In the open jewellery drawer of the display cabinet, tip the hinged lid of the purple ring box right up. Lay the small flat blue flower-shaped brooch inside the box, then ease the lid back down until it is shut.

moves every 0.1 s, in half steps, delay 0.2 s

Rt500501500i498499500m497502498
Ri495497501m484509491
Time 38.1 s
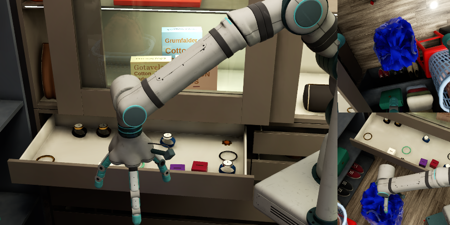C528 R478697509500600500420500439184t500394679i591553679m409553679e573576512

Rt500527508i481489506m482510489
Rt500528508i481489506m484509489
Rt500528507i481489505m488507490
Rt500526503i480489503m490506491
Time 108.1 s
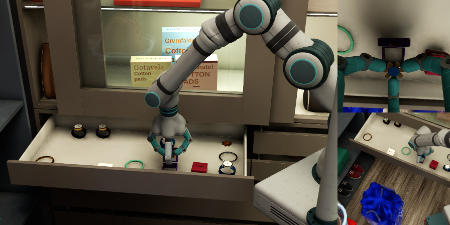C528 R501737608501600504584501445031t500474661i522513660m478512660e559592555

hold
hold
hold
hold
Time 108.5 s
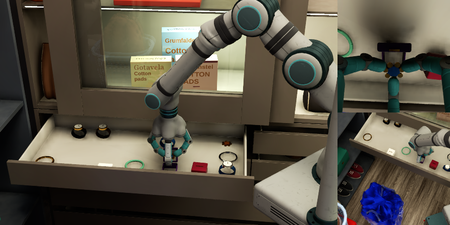C528 R501739609501600504584502445031t500474661i522513660m478512660e558593556

R500502500500502500500
R500506498498504500500
R500512498496504501500
R500516498496506501500
R500518498496506501500
R498518499498504500500
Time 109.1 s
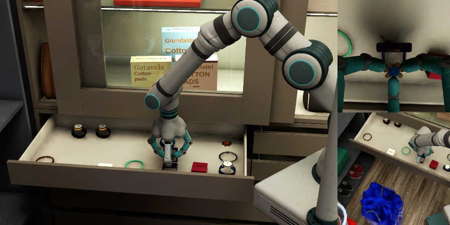C528 R501740609500600503582501443031t500474661i522513660m478512660e557594556

R498516499498502500500
R500516498
R502514500
R500510500
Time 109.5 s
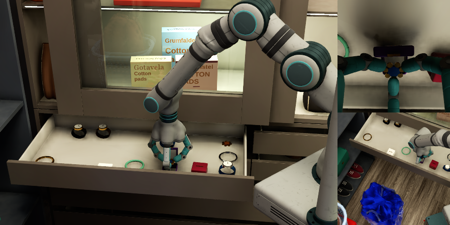C528 R501744609500600500580500441031t500474661i522513660m478512660e556597558

R498506500
hold
Rm505498498
R500500500
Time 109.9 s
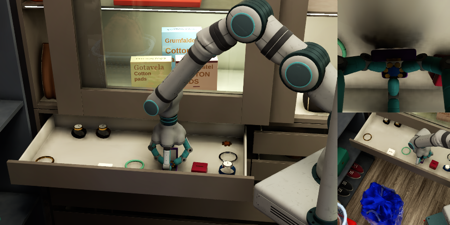C528 R501746609500600500580500440031t500474661i522513660m478512660e555598558

hold
hold
Rt500502499i497498498m503498497
Rt500501500i499499500m501499500
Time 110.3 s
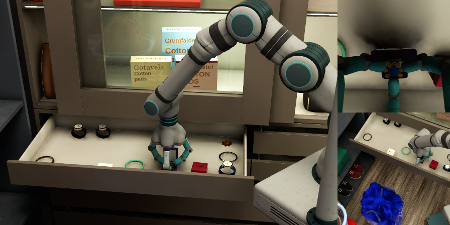C528 R501747609500600500580500441031t500474660i522513660m478513661e555599558

Rt500499500i501501500m499501500
Rt500497500i503502500m497502500
Rt500495500i504503500m496503500
Rt500493500i506503500m494504500
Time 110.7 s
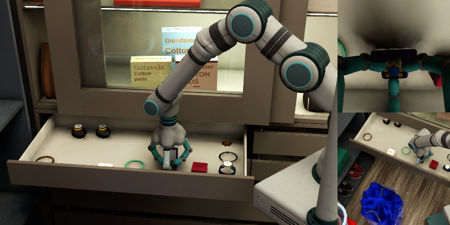C528 R501747609500600500580500441033t500474661i523513661m477513661e555598558

Rt500495500m495502500
hold
hold
hold
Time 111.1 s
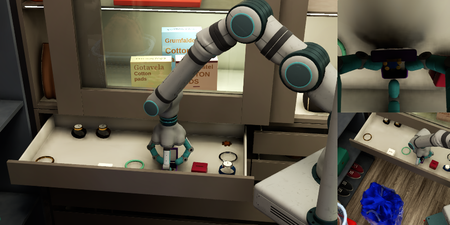C528 R501747609500600500580500440046t500467661i528517661m472517661e555598558

R502492500
R501482498500502500500
R499464496500504500500
R500452492502508500500
R500444490502512501500
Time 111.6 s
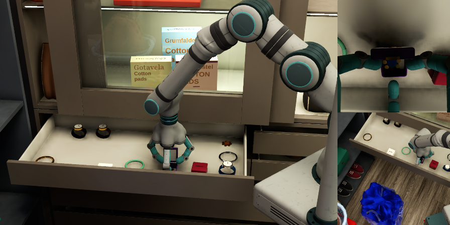C528 R501745608500600500580500440048t500466661i529517661m471517661e555597558

R499444488504512499500
R500456490504512499500
R500472492502508500500
R501486496500504500500
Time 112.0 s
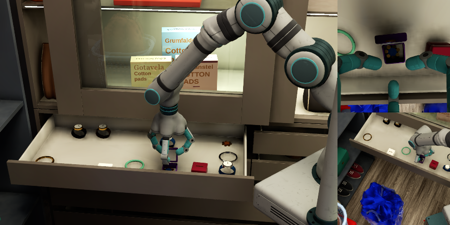C528 R501735607499600502576502435048t500466661i529517661m471516661e560590554

hold
hold
hold
R500500500500504500500
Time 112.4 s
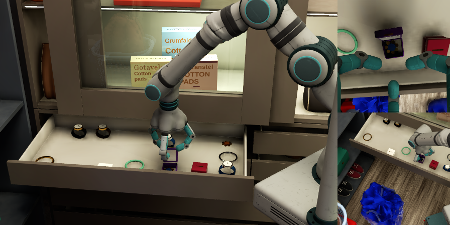C528 R501730605500600503572502431048t500466661i529517661m471516661e562587552

R500498500500508500500
R498496500502514501500
R498494500502522501500
R500492498502528501500
R500490498505532503500
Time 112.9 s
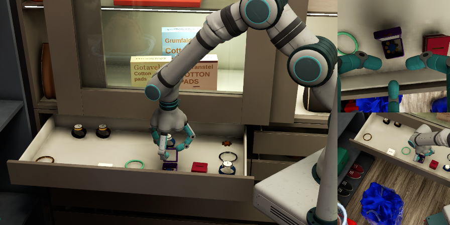C528 R501729606500600504568503427048t500466661i529517661m471516661e562587552

R500492498505532503500
R500492498504532501500
R500492498504534501500
R500490498503534503500
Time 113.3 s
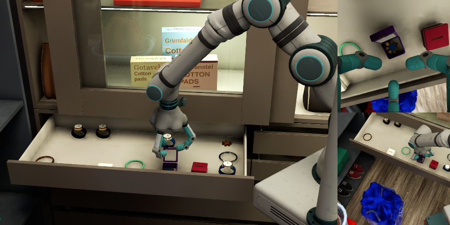C528 R501728605499600507549507413048t500466661i529517661m471516661e563585550

R500492498503532503500
R498492499505532503500
R500492498504532501500
R500490498502532501500
